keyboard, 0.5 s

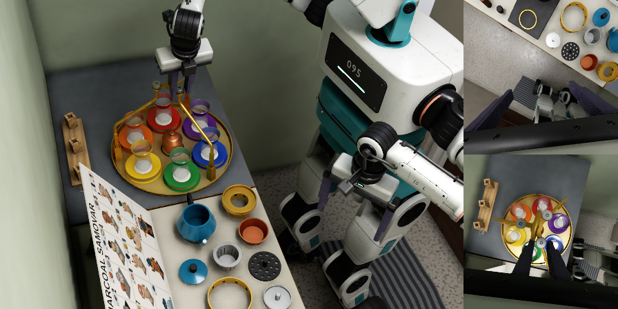R -77 1079 1126, -9 97 22, 92 0 38, 28. L 318 1094 750, 0 100 0, -83 0 55, 128. Base. Camera 1352, 4 76 65, 100 -5 0

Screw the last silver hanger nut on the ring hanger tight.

R> d4 w6 q63
